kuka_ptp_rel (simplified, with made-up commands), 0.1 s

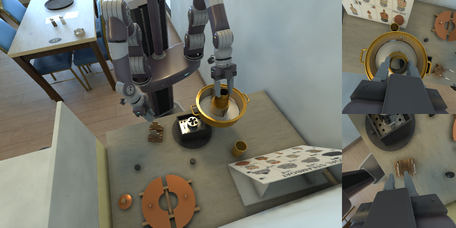R joints 33 -3 24 130 39 33 -121, 312 -261 150, 21 27 -94, 81 -59 1, 28. L joints -19 13 -8 117 -3 31 5, 471 55 288, 44 -12 -89, -28 -96 -1, 48. Torso joints 646. Base. Camera 795 -389 877, -50 26 -83, 52 85 -5

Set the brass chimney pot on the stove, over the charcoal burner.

L: PTP_REL {A1 -3.94, A2 0.29, A3 -0.16, A4 -1.26, A5 -3.07, A6 1.33, A7 5.72}
L: GRIP(37.4)
